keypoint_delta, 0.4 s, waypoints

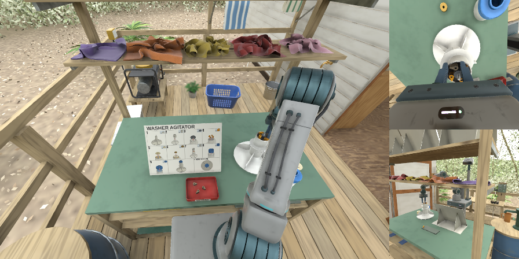R 403 601 555, -1 100 1, -19 0 -98, 30. Base. Camera 825, 0 71 70, 100 0 0

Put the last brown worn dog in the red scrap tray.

R500500500495501471506501529 B500500500
